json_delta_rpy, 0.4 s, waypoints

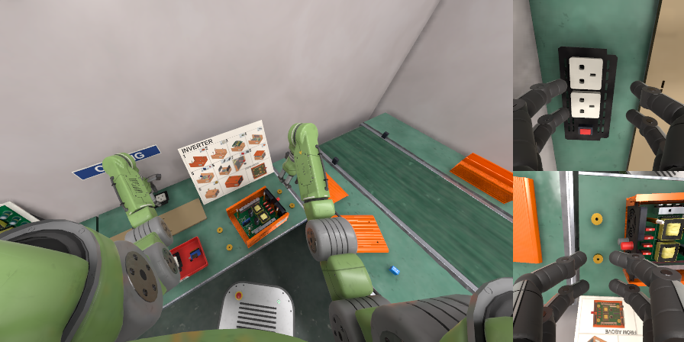R 551 -86 991, 0 0 -100, -66 75 0, 24, tips 19 -20 147, 18 20 147, -18 20 147, -18 -19 146. L 446 546 880, 0 0 -100, -80 -60 0, 69, tips 19 42 147, 18 -43 147, -18 -43 147, -18 42 146. Base. Head 7 52. Camera 109 11 1603, 61 7 -79, 12 -99 0

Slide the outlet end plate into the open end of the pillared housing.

{"right": {"position": {"x": 0.0, "y": -0.1, "z": -0.1}, "thumb": {"thumb_x": 0.0, "thumb_y": -0.2, "thumb_z": 0.1}, "index": {"index_x": 0.0, "index_y": -0.3, "index_z": -0.2}, "middle": {"middle_x": 0.0, "middle_y": 0.5, "middle_z": -0.2}, "ring": {"ring_x": 0.0, "ring_y": -0.3, "ring_z": 0.1}}, "left": {"position": {"x": 7.5, "y": 5.4, "z": -27.5}, "rotation": {"roll": -0.1, "pitch": 0.0, "yaw": -1.5}, "grip": 0.54, "thumb": {"thumb_x": 0.0, "thumb_y": 0.2, "thumb_z": 0.0}, "index": {"index_x": 0.0, "index_y": 0.2, "index_z": -0.1}, "middle": {"middle_x": 0.0, "middle_y": 0.0, "middle_z": -0.2}, "ring": {"ring_x": 0.0, "ring_y": 0.3, "ring_z": 0.0}}, "base": {"forward": 0.1, "left": -0.3, "turn_left": 0.0}}
